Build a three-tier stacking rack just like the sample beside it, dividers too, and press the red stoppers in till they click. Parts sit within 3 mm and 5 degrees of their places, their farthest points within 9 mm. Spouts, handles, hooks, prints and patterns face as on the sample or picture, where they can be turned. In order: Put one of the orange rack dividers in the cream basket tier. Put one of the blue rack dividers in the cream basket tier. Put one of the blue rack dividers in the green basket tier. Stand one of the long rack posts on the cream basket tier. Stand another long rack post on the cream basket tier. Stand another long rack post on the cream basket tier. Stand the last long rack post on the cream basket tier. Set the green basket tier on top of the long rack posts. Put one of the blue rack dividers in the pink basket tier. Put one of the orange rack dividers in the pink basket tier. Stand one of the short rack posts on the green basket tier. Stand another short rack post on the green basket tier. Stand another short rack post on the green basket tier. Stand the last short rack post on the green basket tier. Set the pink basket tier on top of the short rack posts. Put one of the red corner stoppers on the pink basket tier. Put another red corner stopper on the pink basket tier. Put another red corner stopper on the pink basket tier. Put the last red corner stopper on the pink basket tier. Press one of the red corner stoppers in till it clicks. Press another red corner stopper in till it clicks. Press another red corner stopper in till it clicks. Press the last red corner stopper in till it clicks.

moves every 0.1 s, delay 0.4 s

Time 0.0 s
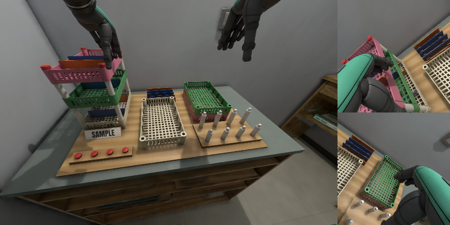C540 R539516332499600500491500600096t515488623i521606624m504606625r487607622l472604602e608511273 L455529349500600499509499400096t515512623i521394624m504394625r487393622l472396602e398520277

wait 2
Ri501500500r500489501l500498501
Ri502500500m501500500r500458494l502476507
Ri502500500m502500500r502437467l506446496
Rm502500500r503450448l507439468
Rl505462455
Rl501489465
Rl500500486
Rr500501495l501500495
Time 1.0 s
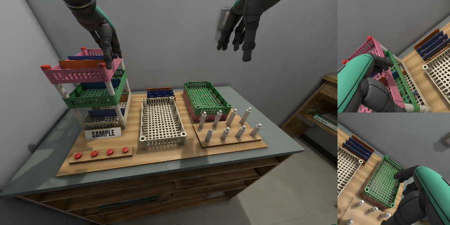C540 R539516332499600500491500600096t515488623i523605624m505606625r488550602l476562605e608511273 L455529349500600499509499400096t515512623i521394624m504394625r487393622l472396602e398520277

Rl501501496 Lm500502500
Rl500501497 Li498500500m500519499r500511501l500502501
Rr500500499l500501499 Li496500500m500544485r500542494l502524507
Li495500500m501555462r502563467l506554496
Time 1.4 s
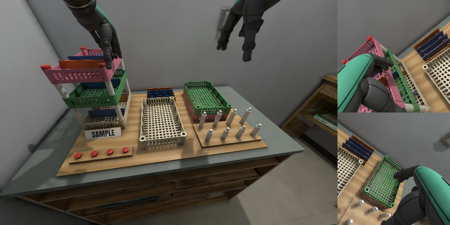C540 R539516332499600500491500600096t515488623i523606624m506606625r490540569l479538562e608511273 L455529349500600499509499400096t515512623i521394624m504394625r487393622l472396602e398520277

Lm502540456r503550448l507561468
Li498500500r502523457l505538455
Lm501504488l501510466
Lm501501494l500499484
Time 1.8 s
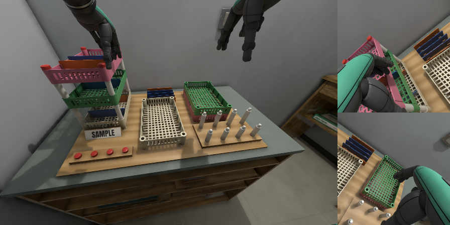C540 R539516332499600500491500600096t515488623i523606624m506606625r490540566l479539560e608511273 L455529349500600499509499400086t515512623i518395624m504428617r487423620l473411608e398520277

Lm500500495r500500498
Lr500499496l501500497 B502496503
B506485512
Lr500500498l500500499 B511469524
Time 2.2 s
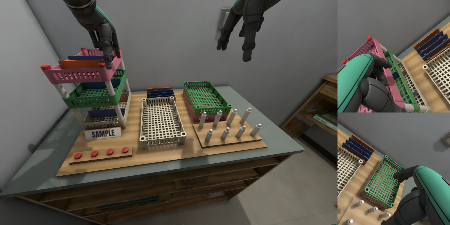C540 R539516332499600500491500600096t515488623i523606624m506606625r490540566l479539560e608511273 L455529349500600499509499400072t515512623i515395624m506456578r490461570l478461563e398520277

Lr500500499 B517455534
B521447540
B522444543
B521446542
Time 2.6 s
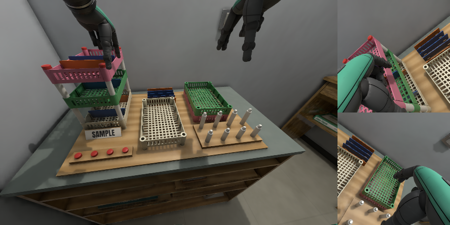C540 R539516332500600500491500600096t515488623i523606624m506606625r490540566l479539560e611511276 L455528349500600500509500400072t515512623i515394624m506456574r490460567l479461560e401520277

R496499499 B518453537
B514466528
B508481516
hold
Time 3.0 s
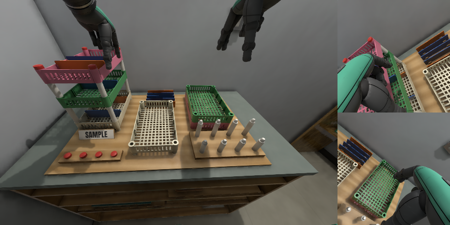C540 R539516332499600500491500600096t515488623i523606624m506606625r490540566l479539560e607511273 L455529349499600499509499400072t515512623i515394624m506456574r490460566l478461560e397520276

hold
hold
hold
hold
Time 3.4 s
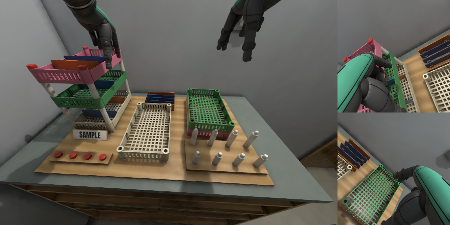C541 R539517332499600500491500600096t515488623i523606624m506606625r490540566l479539560e606511272 L455529349499600499509499400072t515512623i515394624m506456574r490460566l478461560e397520276

L503500501
hold
hold
hold
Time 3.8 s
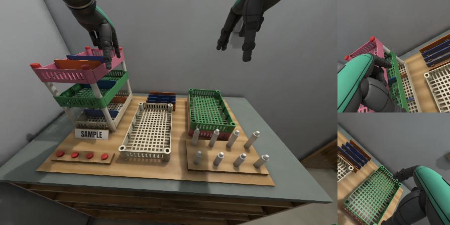C540 R539516332500600500491500600096t515488623i523606624m506606625r490540566l479539560e608511273 L455529349500600499509499400072t515512623i515394624m506456574r490460566l478461560e399520277

hold
Rt500503501i500494501m500497500 L499489498t500497501i500502501
Rt500508501i500489501m500492500 L496478494500501500500t500492502i500508502
Rt500512501i501486501m500488500 L485472480500502500500t500489501i500512501
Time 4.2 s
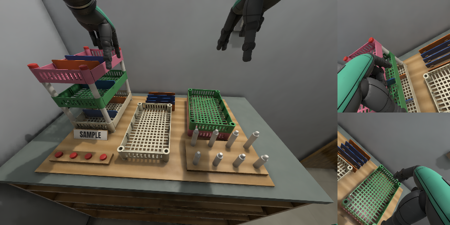C540 R539516332499600500491500600096t515488623i523606624m506606625r490540566l479539560e608511273 L455529349500600499509499400072t515512623i515394624m506456574r490460566l478461560e399520277

Rt500512500i501488500m500488500 L474476467500502500500t500488500i500511500
Rt500511500i500489500m500488500 L466483457500502500500t500491498i500507498
Rt500512500i500489500m500488500 L463491454500502500500t500491493i500508490
Rt500514500i500488500m500488500 L462496453499502500500t500488486i500512483
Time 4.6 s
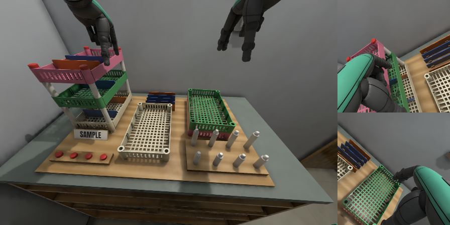C540 R539516332499600500491500600090t515493624i523596626m506601625r490540566l479539560e607511273 L454523347500600499508499400063t515507625i515401626m506456574r490460566l478461560e398517275

Rt500512500i500488500m500488500 L463497453499502500500t500490484i500510484e470509460
Rt500511500i500488500m500488500 L464496453499502500500t501491489i501509492e472506455
Rt500509500i500494500m500488500 L463496452499502500500t500493496i500501500e475509454
Rt500509500i500494500m500493500 L462496452499502500500t500491497i501508497m500500499r500499498l501500499e479511454
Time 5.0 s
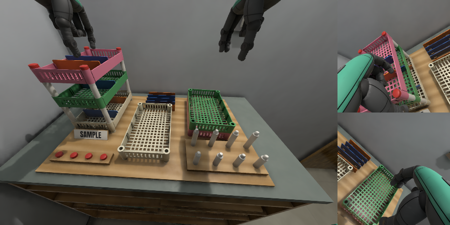C540 R539516332499600500491500600060t515509624i524582626m506585625r490540566l479539560e608511273 L440517331500600500505500400042t516493621i515416620m506456574r490460566l478461560e385520263

Rt500504500i500496500m500495500 L463498452499502500500t500498499i500503499m501500500r500499500l501500500e483512454
Rt500503500m500497500 L463498453499502500500t501498499i501504499e486512450
Rt500503499i500497499m500498499 L463500453499502500500m500500501r500500501
Rt501516496i499492498m500492497r500500498l500500498 L463507454499502500500t500495499i501507498m500500499r500500499l500500499
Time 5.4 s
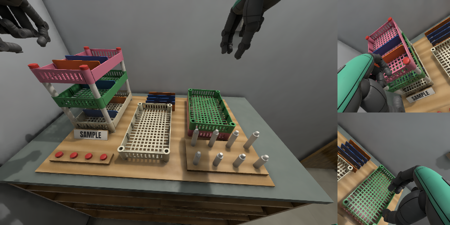C540 R539516332499600500491500600030t515523624i524569626m506569625r490540566l479539560e608511273 L423515309500600500502500400023t516479607i516426608m506456574r490460566l479461560e375524245

Rt500502500i500499500m500499500r500499500l500500499 L465515455500502501500t501483494i503518492m500500497r500500497l500500498
Rt501509498i499496499m500495499r500500498l500500499 L468526459500502501500t500500501i500498501m500500501r500501500l500499500
Rt499494502i500504501m500503502r500500501l500500501 L470533462499502500500t500505502m500500501r500500501l500500501
L472538465499502500500i498489504
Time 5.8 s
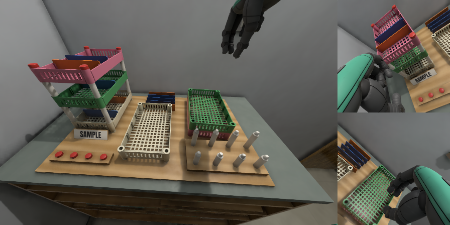C540 R539516332499600500491500600018t515530623i524563625m506564624r490540566l479539559e608511273 L408516291500600500499500400018t517477606i517431607m506456574r490460566l479461560e370529223

L473540466500502500500
L474541466500502500500e531529446
L475540468e531530457
L479533474499501500500
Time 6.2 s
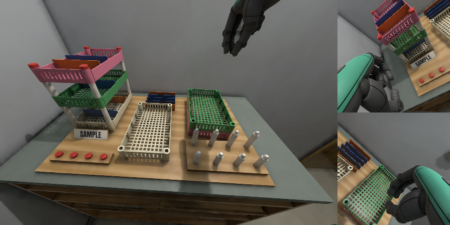C540 R539516332499600500491500600015t515533623i523562625m506563625r490540565l479539559e608511273 L397526277500600499497499400016t517475606i517431607m506456574r490460566l479461559e375538194

L484524481499501500500
L492512490
hold
L500500500
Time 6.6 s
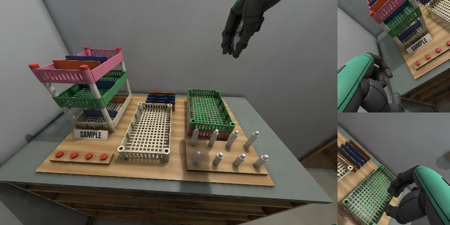C540 R539516332499600500491500600021t515529624i523565625m506565626r490540566l479539560e608511273 L386544263500600500494500400019t517477607i517429607m507456574r490460566l479461560e387550175

hold
hold
hold
R497501499499499502500
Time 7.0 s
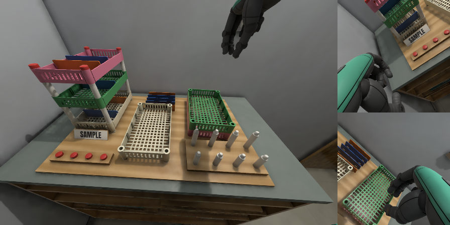C540 R539516332499600500491500600021t515529624i523565625m506565626r490540566l479539560e608511273 L384548260500600499493499400019t517477607i517429607m507456574r490460566l479461560e390552172

R491503498498499506500
R485506497495498510500
R479507495493497514500
R472507493491497518500e502506501
R467507489488498523500e503507500
R463504486485498527500e503508500
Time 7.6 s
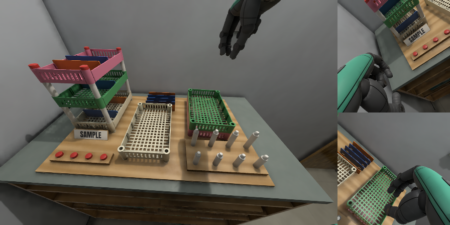C540 R536518331492600497489502599021t515529624i523565625m506565626r490540566l479539560e608512274 L384548260500600499494499400019t517477607i517429607m507456574r490460566l479461560e390552173

R460498484481499532500e504512501
R458491483477501536500e504513501
R460483483472503539500e504514501
R464474485467505541500e505515500
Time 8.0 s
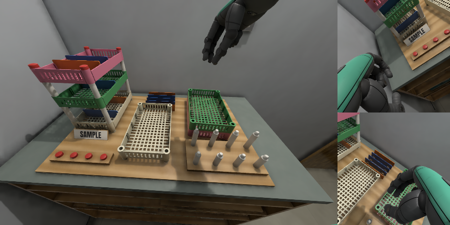C540 R522520327464591481483514598021t515529624i523565625m506565626r490540566l479539560e609514274 L384547260500600499494499400019t517477607i517429607m507456574r490460566l479461560e390551172

R470464491463507543500e504514500
R478457500458509544500e505516499
R490454513452512545500e505517499
R503454528447513545500e505517498
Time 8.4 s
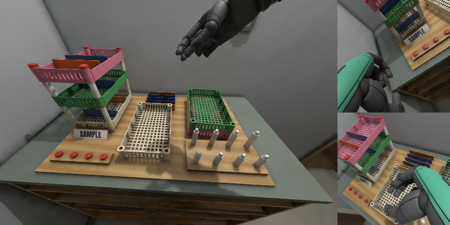C540 R502510319420540455471541587021t515529624i523565625m506565626r490540566l479539560e610520274 L384547260500600499494499400019t517477607i517429607m507456574r490460566l479461560e390552173

R515459542443514545500
R523473553440515544500
R519492553439513541500
R507515544440510535500
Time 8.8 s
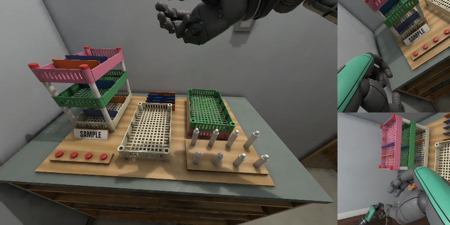C540 R498491324412468465453563561021t515529624i523565625m506565626r490540566l479539560e612526274 L384547260500600499494499400019t517477607i517429607m507456574r490460566l479461560e390551172

R494537532441508529500
R487556523442508523500e496512506
R486571515441508519500
R489579508439509516500
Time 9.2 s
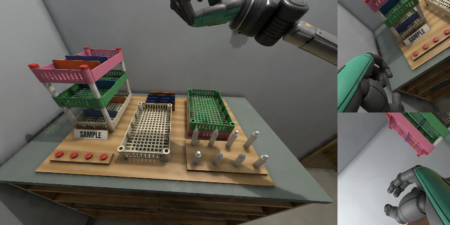C540 R506485346445422529423561518021t515529624i523565625m506565626r490540566l479539560e612533274 L384547260500600499494499400019t517477607i517429607m507456574r490460566l479461560e390551172

R497576505437511517500e493513508
R504567502437513519500e494513507
R508558497439514521500e494513506
R509549489442515521500e495512504
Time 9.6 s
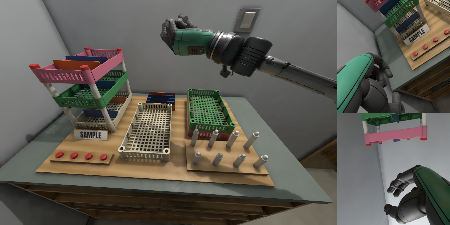C540 R503517356475469591406531485021t515529624i523565625m506565626r490540566l479539560e611538277 L384548260500600499494499400019t517477607i517429607m507456574r490460566l479461560e390552172

R509542481445516519500e495514504
R508535475449516516500e496514503
R507529472453514513500e496513503
R507522471459512511500e496511501
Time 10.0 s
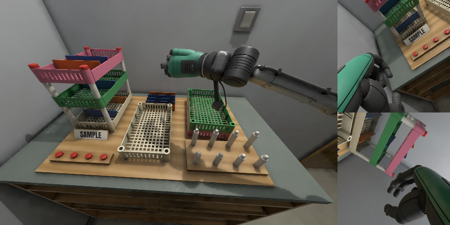C540 R506541354490536593400495492021t515529624i523565625m506565626r490540566l479539560e608544279 L384547260500600499494499400019t517477607i517429607m507456574r490460566l479461560e390551172

R505517472465511508500e497510501
R504512474471509505500e497508501
R504509478477506503500e497507501
R503505483483504502500e498505500
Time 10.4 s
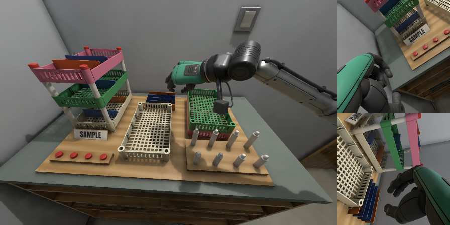C540 R509556340492588548405478524021t515529624i523565625m506565626r490540566l479539560e607549280 L384547260500600499494499400019t517477607i517429607m507456574r490460566l479461560e390552172

R502503489489503502500e499503500
R501501495494502501500
hold
hold
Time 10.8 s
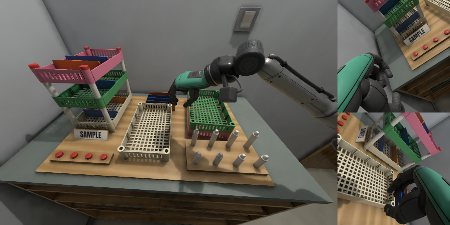C540 R510560332491597522409483537021t515529624i523565625m506565626r490540566l479539560e606552280 L384548260500600499494499400019t517477607i517429607m507456574r490460566l479461560e390552172

hold
R497506499501497500500
R494514499502493500500
R490524499502489500500
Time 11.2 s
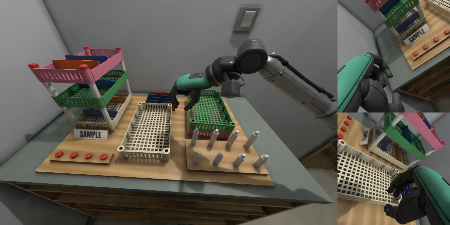C540 R511560330490598517410484540021t515529624i523565625m506565626r490540566l479539560e606552280 L384547260500600499494499400019t517477607i517429607m507456574r490460566l479461560e390551172

R487531499503485500500
R485535499503484499500
R485535499504484499500
R488528499503487500500
R492520499502490500500
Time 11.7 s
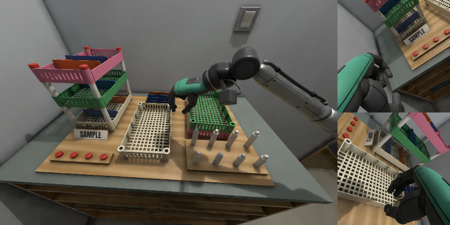C540 R507568330488598519405483526021t515529624i523565625m506565626r490540566l479539560e605556280 L384547260500600499494499400019t517477607i517429607m507456574r490460566l479461560e390551173

R496510499
hold
hold
hold
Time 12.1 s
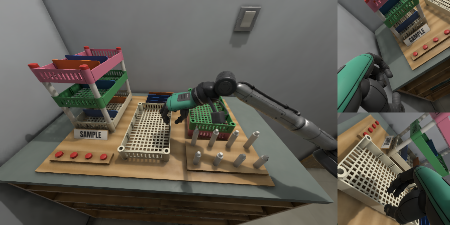C540 R502580329485597520402483507021t515529624i523565625m506565626r490540566l479539560e602562280 L384547260500600499494499400019t517477607i517429607m507456574r490460566l479461560e390551172

hold
hold
R501505500
R501512501
R501518501499500501500
